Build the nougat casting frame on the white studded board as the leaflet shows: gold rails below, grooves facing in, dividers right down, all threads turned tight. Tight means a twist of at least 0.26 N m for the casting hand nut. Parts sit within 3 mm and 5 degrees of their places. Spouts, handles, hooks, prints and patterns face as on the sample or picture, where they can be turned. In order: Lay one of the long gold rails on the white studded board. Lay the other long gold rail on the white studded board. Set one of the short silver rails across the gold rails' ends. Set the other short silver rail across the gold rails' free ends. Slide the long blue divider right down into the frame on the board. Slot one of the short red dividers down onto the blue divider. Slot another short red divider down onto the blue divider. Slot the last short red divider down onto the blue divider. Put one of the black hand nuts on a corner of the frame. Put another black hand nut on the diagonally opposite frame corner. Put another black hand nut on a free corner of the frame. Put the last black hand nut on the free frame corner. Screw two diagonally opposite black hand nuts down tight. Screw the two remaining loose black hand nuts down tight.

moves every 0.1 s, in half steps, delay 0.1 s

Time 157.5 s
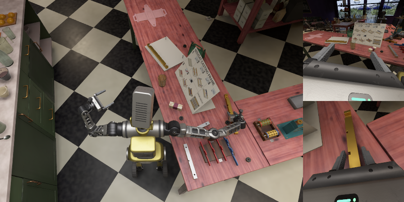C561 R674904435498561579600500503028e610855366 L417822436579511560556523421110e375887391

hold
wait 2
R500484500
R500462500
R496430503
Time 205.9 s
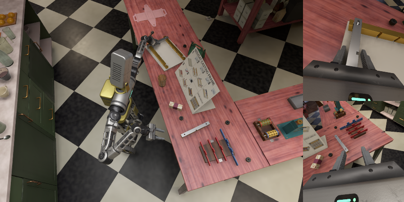C561 R519840361585553495494500400046e419837323 L518900658568562539550500414046e460876567

hold
hold
L500500500
hold
L500502500
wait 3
L500482500
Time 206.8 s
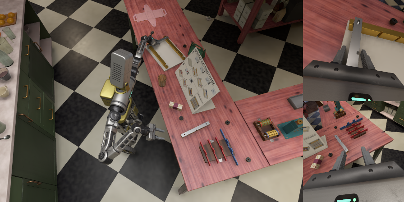C561 R519840361585553495494500400046e419837323 L518901658568562539550500414046e460876567

L500462500e503494505
L501436495e501492506
L504420484500502500500e497490507
L509416460500508500500e490502499
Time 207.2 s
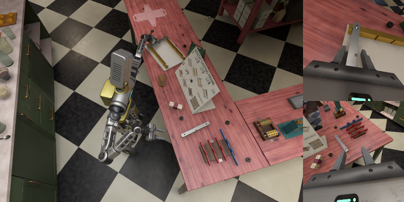C561 R519840361585553495494500400046e419837323 L518891657568562539550500413046e460874568

L515424435501512497500
L520436416501514497500
L523444405500516500500
L523448402499518498500
